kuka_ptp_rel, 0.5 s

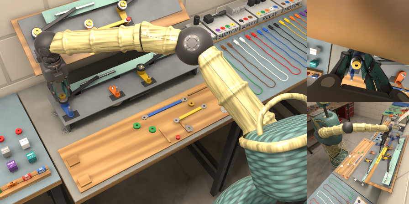R joints 117 1 54 59 -48 -78 50, 902 115 142, 0 0 -100, -9 -100 0, 31. Torso joints 541. Camera -16 416 1120, 51 -42 -75, -61 -79 3

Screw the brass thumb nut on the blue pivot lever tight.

PTP_REL {A1 1.40, A2 0.39, A3 -0.24, A4 3.50, A5 0.44, A6 1.39, A7 1.97}
